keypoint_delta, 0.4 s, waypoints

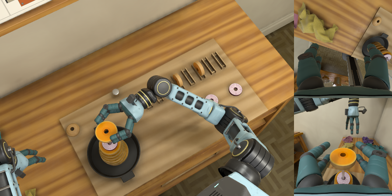R -145 1104 357, -76 7 -64, -65 0 76, 60, tips 19 -38 131, 19 38 131, -19 40 131, -19 -40 131. L -400 1115 222, 0 100 0, 62 0 78, 112, tips 19 66 131, 19 -66 131, -19 -66 131, -19 66 131. Base. Camera 1408, -2 92 39, 100 2 0

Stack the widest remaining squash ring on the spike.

R500522500503500496497500503t500500500i500500500m500476496r500523496 L500500500500500500500500500 B500500500
